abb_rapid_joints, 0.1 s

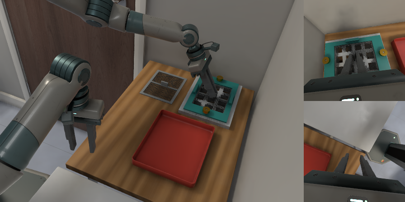R joints 42 6 -63 105 -137 115 157, 467 51 873, 1 0 -100, -99 -15 0, 45. L joints 42 35 -27 47 53 -52 -18, 798 522 795, 53 -7 -85, -13 -99 0, 16. Torso joints 811. Base. Camera 761 -407 1515, -17 73 -66, 96 27 6
T_ROB_R: MoveAbsJ [41.6,5.6,-63.2,104.9,-137.1,114.7,157.4], vmax, fine, tool0;
T_ROB_R: g_MoveTo 45.0;
T_ROB_L: MoveAbsJ [42.1,35.3,-26.8,47.2,53.0,-52.5,-18.2], vmax, fine, tool0;
T_ROB_L: g_MoveTo 16.0;
Set_torso [810.6];
Set_base [0.0,0.0,0.0];

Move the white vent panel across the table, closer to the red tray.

T_ROB_L: MoveAbsJ [42.3,35.2,-26.8,46.9,53.2,-52.5,-18.5], vmax, fine, tool0;
T_ROB_L: g_MoveTo 0.0;
Set_base [0.0,-0.1,0.0];
